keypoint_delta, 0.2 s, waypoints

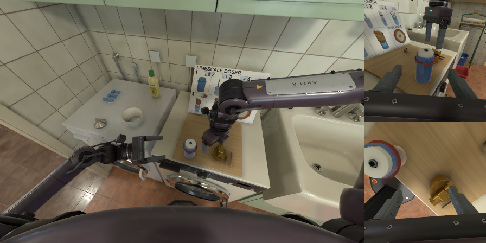R 134 493 264, 0 100 1, 81 0 59, 84. L -91 485 246, 97 14 20, 21 0 -98, 85. Base. Camera 619, 0 78 63, 100 0 0

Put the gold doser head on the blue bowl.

R556526496485500526514501470 L500500500 B500499500
